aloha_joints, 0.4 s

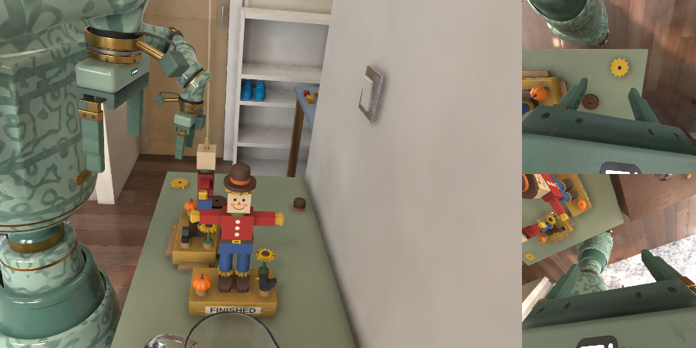R joints 124 57 -94 121 -107 125 -159, 361 -243 395, -9 0 -100, 0 -100 0, 110. L joints 61 68 -76 134 109 -108 96, 299 274 143, -14 0 -99, 4 100 -1, 74. Torso joints 340. Base. Camera 604 -717 635, -7 88 -48, 99 12 8
[1.072, 1.191, -1.323, 2.334, 1.911, -1.878, 1.679, 0.67, 2.171, 1.000, -1.643, 2.111, -1.861, 2.188, -2.767, 1.00, 0.340, 0.000, 0.000, 0.000]

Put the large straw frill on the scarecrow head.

[0.805, 1.213, -1.363, 2.186, 1.533, -1.574, 1.431, 0.67, 2.171, 0.999, -1.644, 2.110, -1.862, 2.188, -2.767, 1.00, 0.340, 0.000, 0.000, 0.000]
